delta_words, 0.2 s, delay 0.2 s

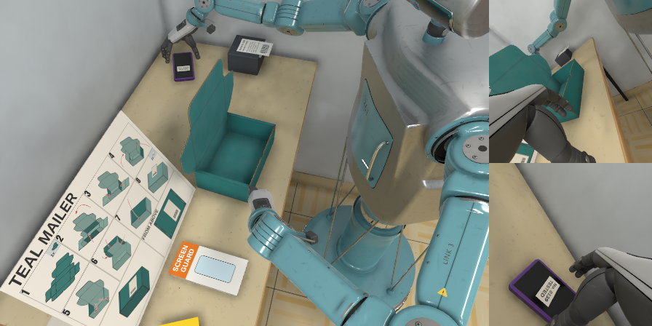R -219 805 1103, 0 100 0, -99 0 -16, 93, tips 15 -7 124, 21 100 126, 4 101 126. L 40 777 441, -3 99 17, 17 17 -97, 80, tips 15 1 124, 21 -95 125, 4 -94 125. Base. Camera 1630, 0 79 62, 100 0 0

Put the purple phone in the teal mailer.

R down 32 near 1 tipaway 0 close 1t500500500m500500500 L right 0 open 1t500500500i500499500m500500500 B500500500
